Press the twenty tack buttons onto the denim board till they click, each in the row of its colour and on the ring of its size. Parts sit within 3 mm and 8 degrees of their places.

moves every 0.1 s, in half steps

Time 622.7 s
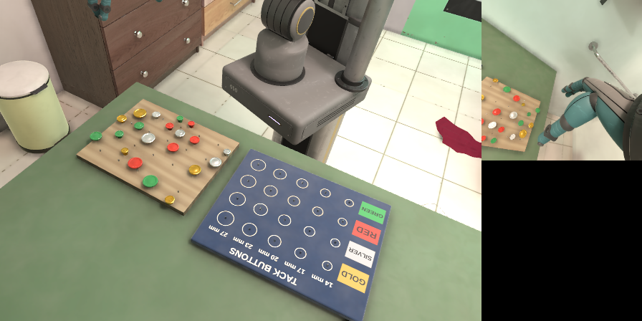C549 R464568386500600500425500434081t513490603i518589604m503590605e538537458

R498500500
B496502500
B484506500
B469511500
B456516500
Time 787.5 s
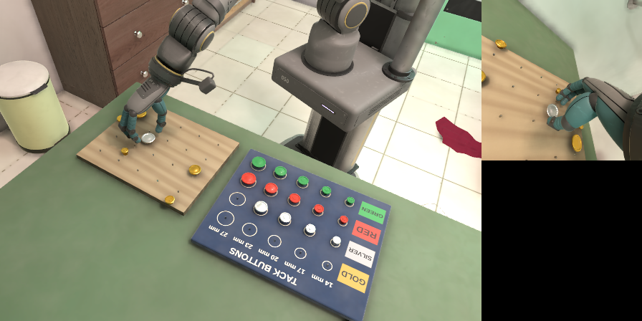C549 R465629377497600498415497447034t512516604i520563606m506562606e536554448

R500520502
R500514500
hold
hold
hold
Rt500503500i500496500m500497500
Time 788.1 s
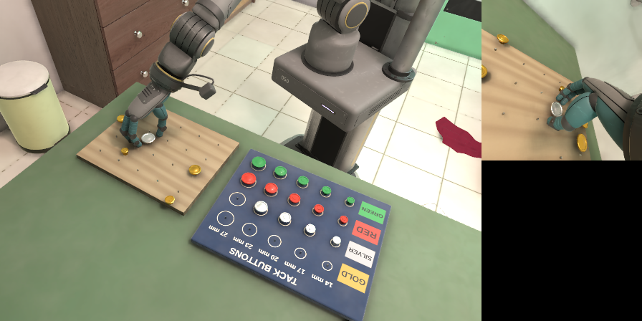C549 R465631377497600499415497447034t512516604i520563606m506562606e535554447

Rt500505500i500494500m500494500
Ri500494500
Rt500504500i500494500m500494500
Rt500504500i500494500m500494500
Rt500499500m500494500
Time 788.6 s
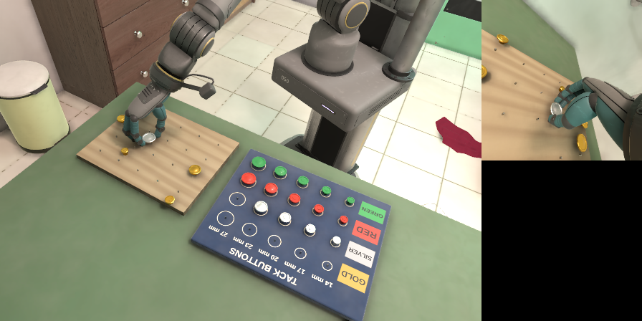C549 R465631377497600499415497447022t512520605i520555606m506555606e535554447

Rt501504499i500498499m499498499
Rt501506499
Rt501508499i500497499m500498499
hold
Rt500506499m500497499
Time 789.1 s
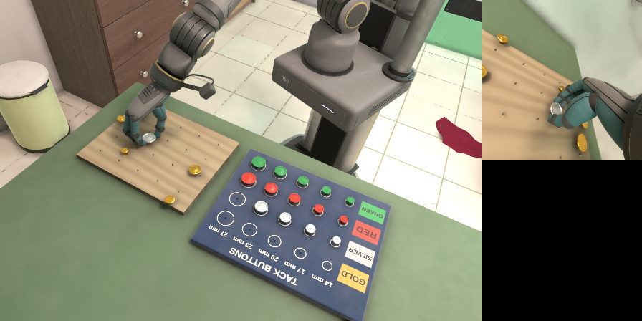C549 R465631377497600499415497447021t513520605i521554606m506555606e535554447

hold
hold
R500494502
R500484500
R504468496498496502500
R513454489498490502500
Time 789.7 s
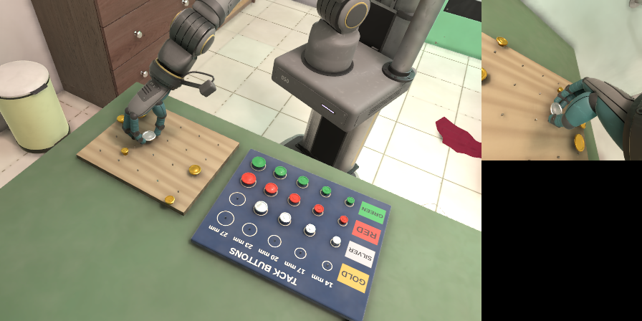C549 R465629377497600498416497446021t513520605i521554606m505554606e536554448

R535452473500484500500
R557458457500478500500
R579472438500474500500e514490499
R592484429500472500500
R598494423500472498500
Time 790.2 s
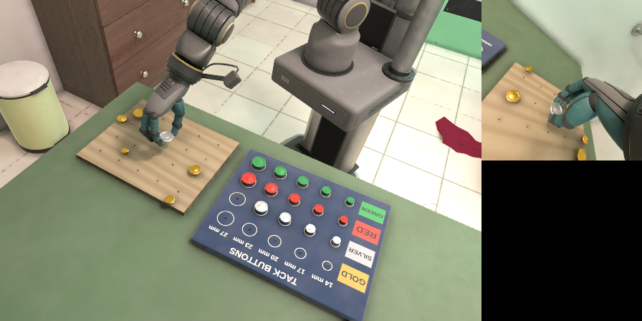C549 R477621367497600497425496434021t512520605i521554606m505554606e539551449

R600498424500472498500
R600500424500472500500
R598502423500472500500
R594506429500472500500
R583510436498474498500
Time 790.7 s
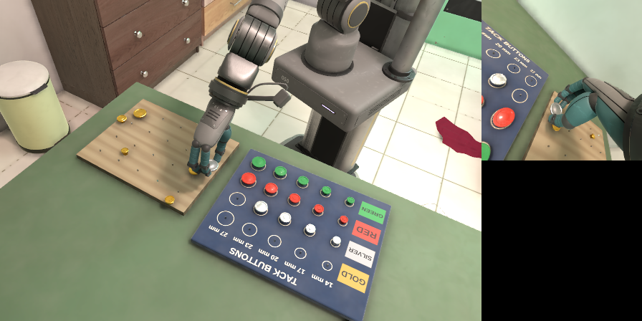C549 R499621350498600497441497420021t513520605i521554606m505554606e542551443

R565518450498476500500
R550524461498480500500
R530526477500484500500
R515522487500490500500
R504514496500494500500
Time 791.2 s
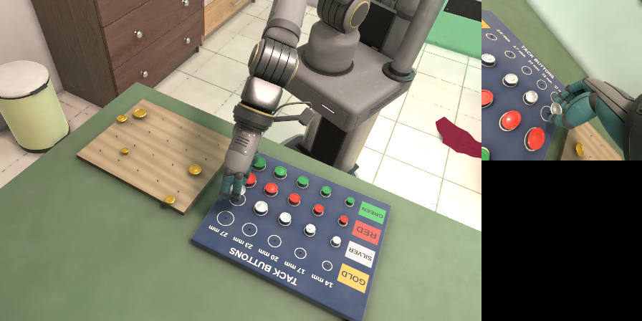C549 R509626342498600497453496412021t512520605i521554606m505554606e542554439

R500506500
hold
hold
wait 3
R498506502
R500510502
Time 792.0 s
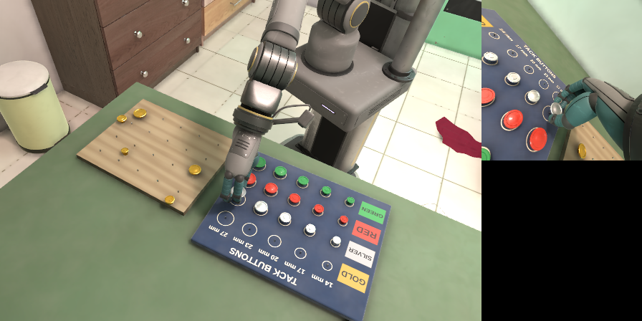C549 R509627342498600497454496412021t512520605i521554606m505554606e542554439

R500516502
R500514500
R498512500
R498508502
hold
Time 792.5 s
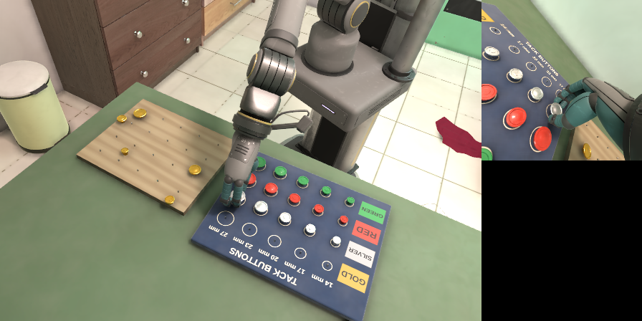C549 R509630342498600497454496412021t512520605i521554606m505554606e541555438

R500502502
hold
hold
Rt501505499i499498499m500498499
R498496500t500502500i500499500m500499500
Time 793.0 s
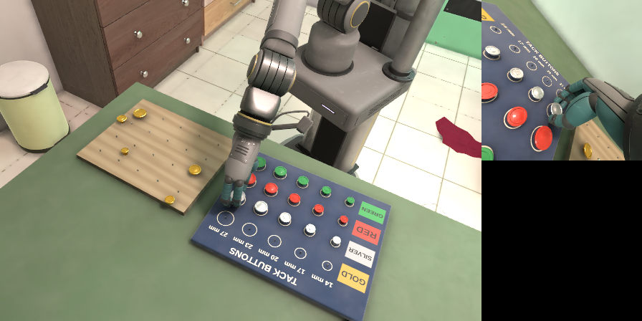C549 R509630342498600497454496412021t512520605i520554606m505554606e541555438

R498492500t500499500i500501500m500501500
R498488500t500499500i500501500m500501500
R498482500t500498500i500502500m500502500
R496480498t500498500i500503500m500503500
R489482489t500495500i500507500m500507500
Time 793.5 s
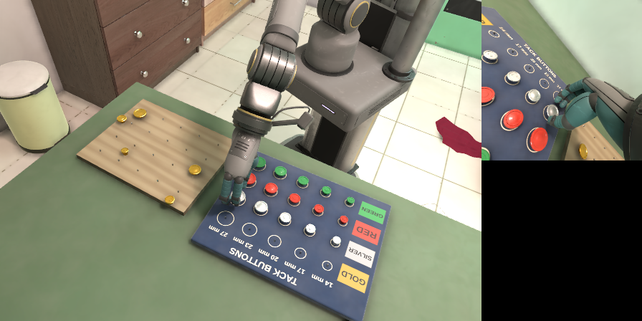C549 R509627342498600497454496412027t512517605i521557606m505557606e541555438

R484488480t500498500m500505500
R482498476t501500500
R484504478i500501500
R487510487
R492514495
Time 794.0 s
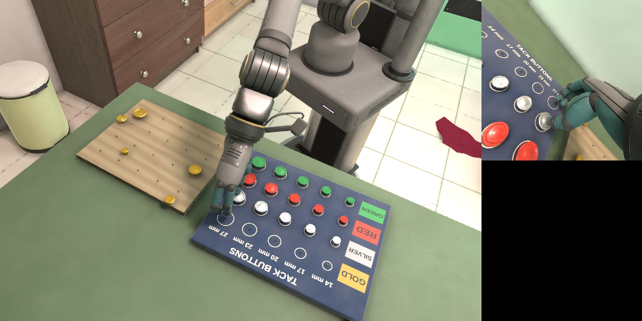C549 R506628338498600497453497412033t513516605i520562606m505562606e539558435

R498520500
R500528502
R500534502
R500540502t500501500
R498540500
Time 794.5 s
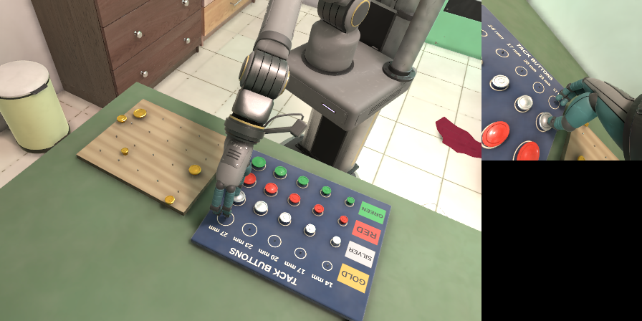C549 R506628338498600496454496411032t512517604i520562606m505562606e539559435

Rm500500499
R496538500
hold
Rt502500501
R496534500
R496512500
R496490500i500496499m500498500
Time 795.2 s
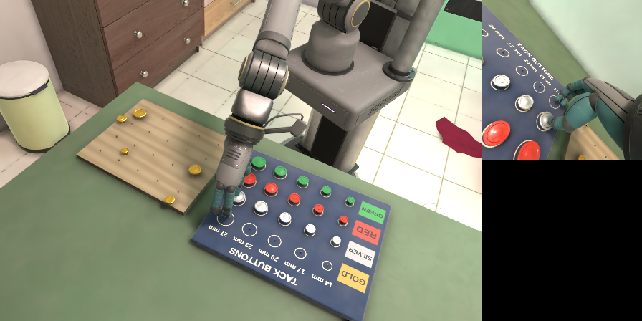C549 R506629338499600498454498411031t512518604i520562606m505562605e539560435

R494476499t501502501i500494499m500496500
R492466503t500504501e499490514
R478464514498506502500t500505500m500496500e494490518
R457468526498514500500t500503499i499500500m500499500e494490518
R434476540500526500500t500504499i499498500m500498500e496488518
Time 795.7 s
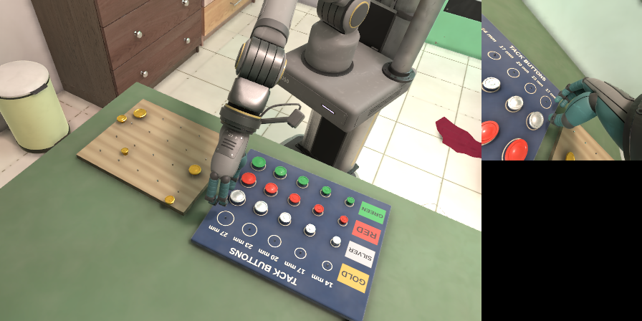C549 R503623340498600497451497413022t513522604i520556605m505557605e538558437

R414484552500534500500t500501500i500501500m500500501e496490516
R404492557500538500500t500503500i500499500m500499500
R399496560500540500500
R399500560500542500500t499499501i500500501
R399500560500542500500t499498500
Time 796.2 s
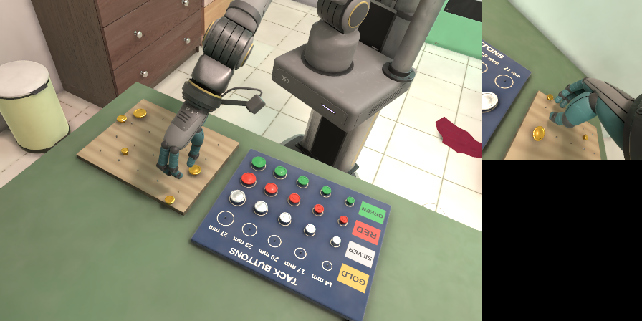C549 R483621351498600498429497429019t513524604i520556605m505556605e537557440

R397500560500542500500
R399500560500540500500t500499500
R406504557500540502500
R416508552500540502500
R432514541500538502500
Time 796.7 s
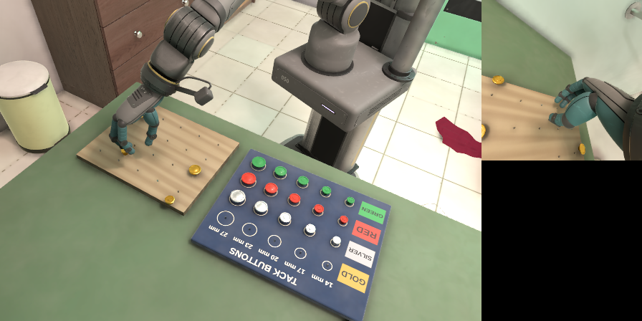C549 R462622364497600498411496454021t513522605i520556606m505556605e534560439

R446518533500532500500
R466522519500524500500
R481520512502516500500
hold
R498506502
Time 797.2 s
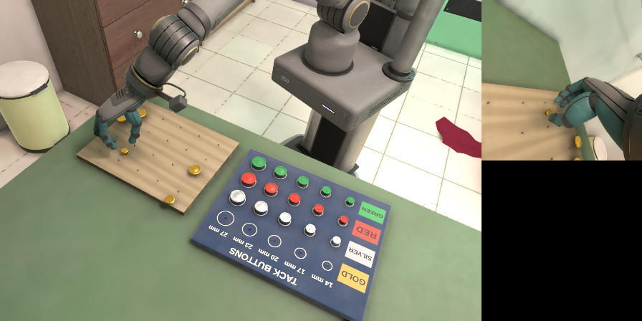C549 R455626368497600499405497470021t513522605i520556606m505556605e532564436

hold
hold
hold
R500508500
R500518500
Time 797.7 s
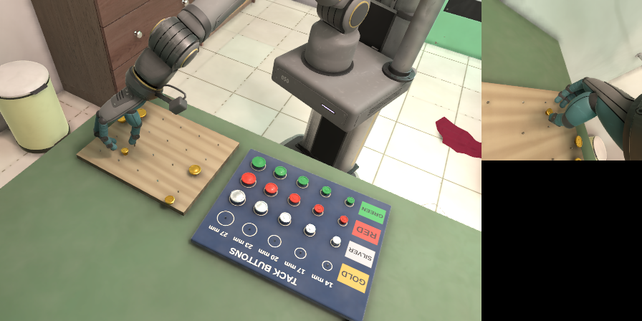C549 R455626368497600499405497470021t513522605i520556606m505556605e532565436

R500524500
R500524500
R500520502
R500514500
hold
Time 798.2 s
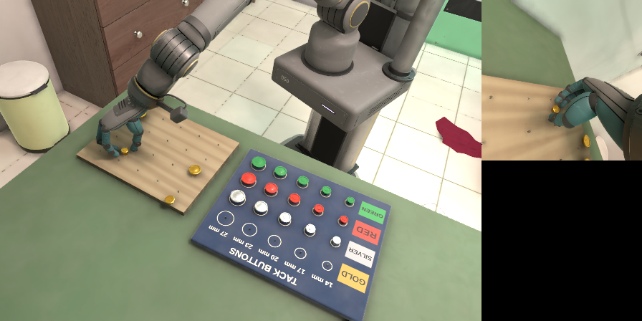C549 R455631368497600499405497470021t513522605i520556606m505556605e531566435

R500502500
hold
Rt500505500i500493500m500496500
hold
Rt500505500i500493499m500496500
Rt500505500i500493499m500495500
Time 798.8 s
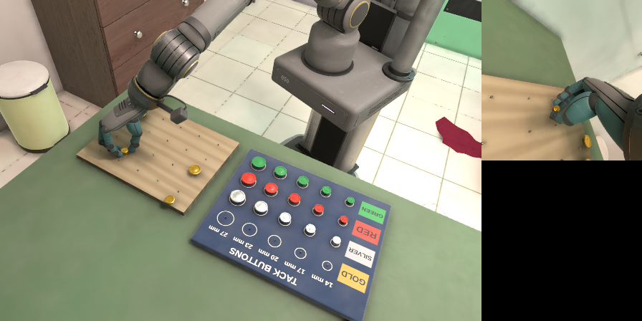C549 R455631368497600499405497470011t513527605i520549606m505552605e531566435

Rt500505500i500494500
Rt500500499i500499500m500495500
Rt500503499i499498499m500499500
Rt501507498i499497498m500499499
hold
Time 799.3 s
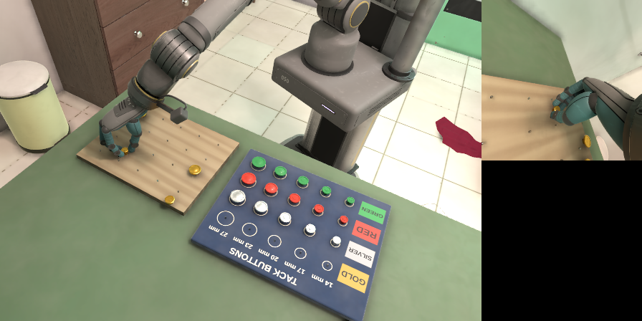C549 R455631368497600499405497470008t512528605i520547605m505549605e531566435

hold
R500492502t501505499m500498499
R500482500
R506466497498496500500
R517452490498490500500
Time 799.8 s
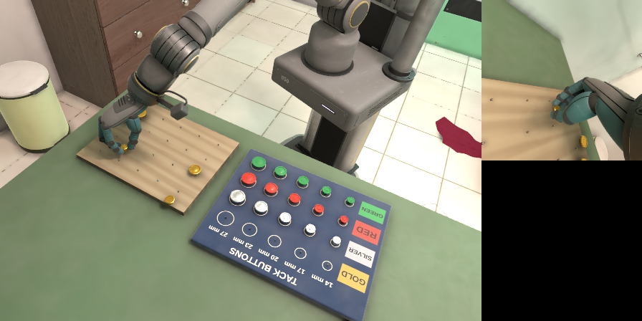C549 R455628367497600499405496469008t512528605i520548605m505550605e532565436

R543450476500482500500
R566458460500476500500
R592474443500472500500e528472505
R605486434500470500500
R613494431500468500500
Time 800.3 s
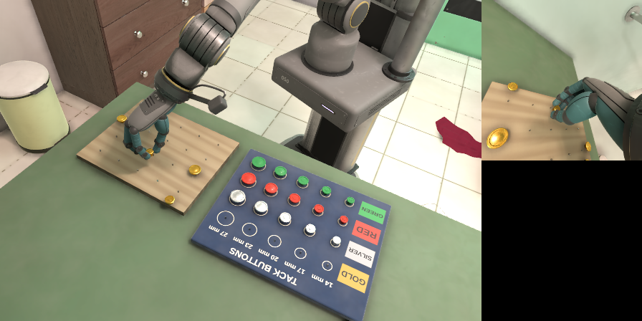C549 R472621357497600498412496452008t512528605i520548605m505550605e537559437

R614498429500468500500
R613500431500470498500
R614500429500470498500
R614500429500470500500
R614498429500470500500
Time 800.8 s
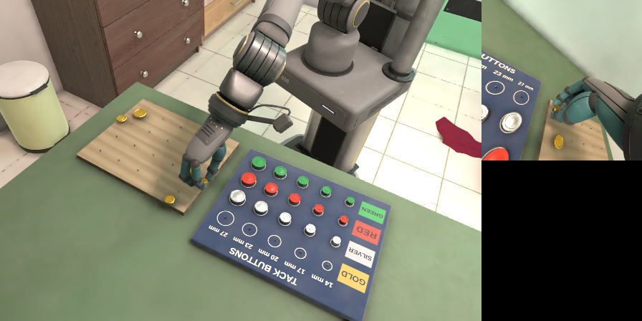C549 R497621342497600498425496433008t512528605i520548605m505550605e543557434

R613500431500470500500
R613500431500470498500
R613500431498468498500
R613498431498468500500
R611498431498470500500
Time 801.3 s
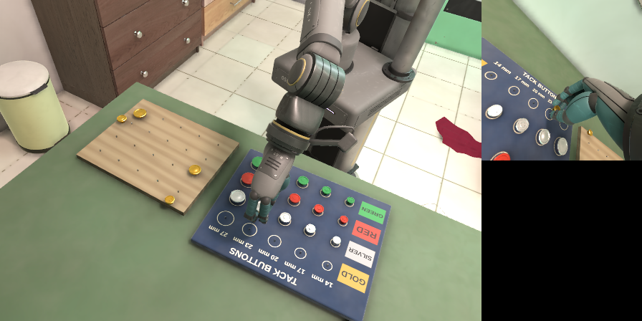C549 R521621327498600497443496418008t512528605i520548605m505550605e549559428

R611498431500470500500e518532460
R603504436500470500500
R594510443500470500500
R577518453498472500500
R558524466498476498500
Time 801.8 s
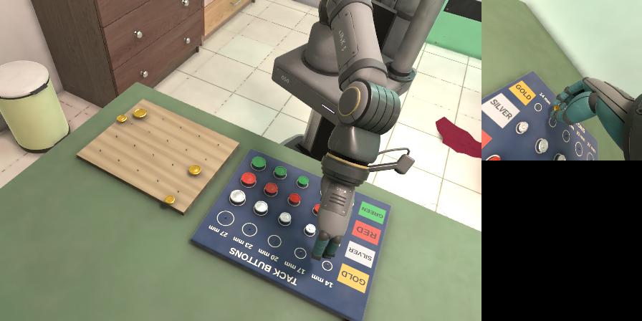C549 R542623314498600497462496408008t512528605i520548605m505550605e553566419

R534526479498484498500
R515524489500490498500
R504514496500494500500
hold
hold
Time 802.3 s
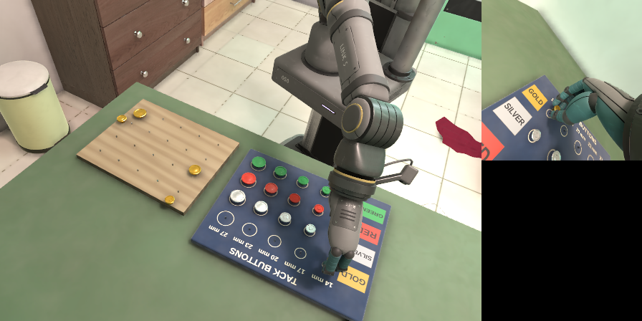C549 R546627311499600497468497405008t512528605i520548605m505550605e553570417

hold
hold
hold
hold
R498496504
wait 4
R498506502
R498512502
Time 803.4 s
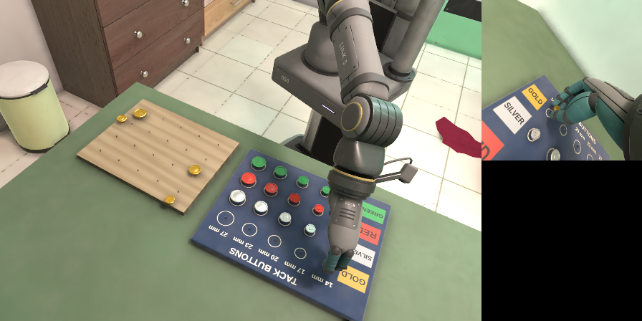C549 R545627312499600497468496405008t512528605i520548605m505550605e553569417

R498516502
R500514502
R500512502
R500508502
R498504502
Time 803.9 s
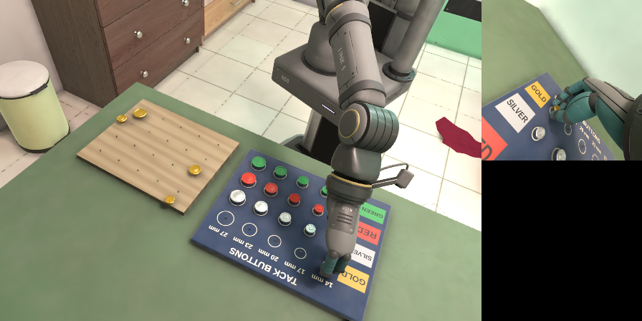C549 R546630312499600497468497405008t512528605i520548605m505550605e553570417

hold
R498500502
hold
hold
Rt501503500i500499500m500499500
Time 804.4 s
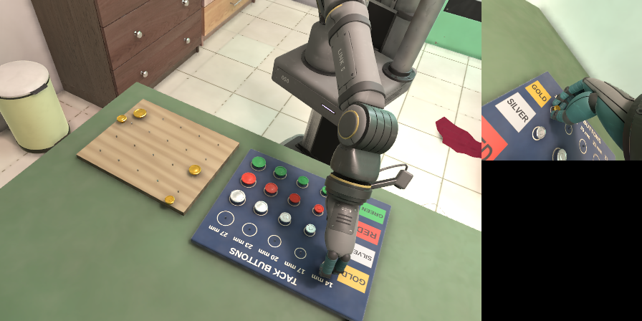C549 R545630312499600497468497405008t512528605i520548605m505549605e553570417

R500496502t500499500i500499500m500500501
R500492502i500501500m500501500
R500486502t500498500i500502500m500502500
R498480500t500498500i500503500m500503500
R494478497t500497500i500503500m500503500
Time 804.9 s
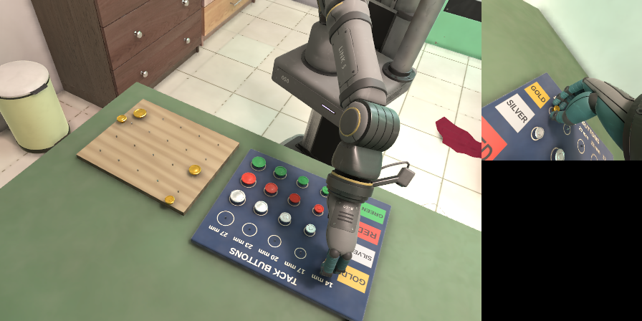C549 R546629312499600497468496405012t512526605i521550606m506552606e553570417

R491482489t500493500i500509500m500508500
R486488478i499509500
R486496475
R486502477
R491510485
